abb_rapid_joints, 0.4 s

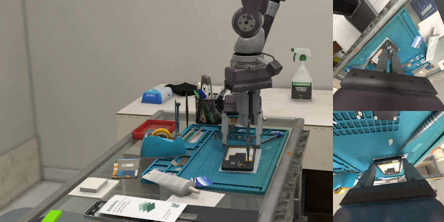R joints -20 43 58 60 76 37 -148, 401 75 27, -8 59 -80, -99 -14 0, 74. L joints 5 18 38 111 1 14 -57, 357 214 130, -1 -1 -100, 78 63 -1, 14. Torso joints 922. Base. Camera 121 1414 486, 33 -91 -26, -94 -33 -3
T_ROB_R: MoveAbsJ [-20.0,42.6,57.6,60.1,75.6,37.3,-147.6], vmax, fine, tool0;
T_ROB_R: g_MoveTo 74.3;
T_ROB_L: MoveAbsJ [4.9,17.8,37.5,110.9,1.2,14.1,-57.3], vmax, fine, tool0;
T_ROB_L: g_MoveTo 13.7;
Set_torso [922.4];
Set_base [0.0,0.0,0.0];

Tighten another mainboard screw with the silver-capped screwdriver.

T_ROB_R: MoveAbsJ [-20.1,42.6,57.6,60.1,75.5,37.2,-147.4], vmax, fine, tool0;
T_ROB_R: g_MoveTo 68.0;
T_ROB_L: MoveAbsJ [4.4,16.0,37.3,112.2,-0.1,14.0,-47.3], vmax, fine, tool0;
T_ROB_L: g_MoveTo 0.0;
Set_base [0.0,0.1,0.0];
